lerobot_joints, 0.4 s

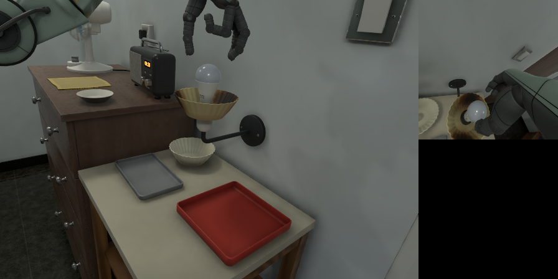R joints -10 41 94 -24 -104 28, 751 55 373, 0 0 -100, 87 -50 0, 75, tips 20 9 149, 31 104 150, 8 103 150, -13 48 80. Torso joints 734. Camera 474 -481 421, 44 80 -40, 89 -44 9
{"j1.pos": -10.1, "j2.pos": 41.2, "j3.pos": 94.2, "j4.pos": -23.6, "j5.pos": -104.3, "j6.pos": 27.7, "grip.pos": 65, "thumb_x.pos": 19.6, "thumb_y.pos": 9.1, "thumb_z.pos": 148.7, "index_x.pos": 30.5, "index_y.pos": 103.7, "index_z.pos": 150.1, "middle_x.pos": 7.9, "middle_y.pos": 103.3, "middle_z.pos": 149.8, "ring_x.pos": -13.2, "ring_y.pos": 48.2, "ring_z.pos": 79.9, "t1.pos": 733.6}

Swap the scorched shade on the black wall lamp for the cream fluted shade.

{"j1.pos": -10.1, "j2.pos": 38.4, "j3.pos": 93.1, "j4.pos": -23.2, "j5.pos": -100.8, "j6.pos": 29.2, "grip.pos": 53, "thumb_x.pos": 19.6, "thumb_y.pos": 17.2, "thumb_z.pos": 148.7, "index_x.pos": 30.5, "index_y.pos": 100.4, "index_z.pos": 150.1, "middle_x.pos": 7.9, "middle_y.pos": 99.6, "middle_z.pos": 149.8, "ring_x.pos": -13.2, "ring_y.pos": 48.2, "ring_z.pos": 77.9, "t1.pos": 733.6}
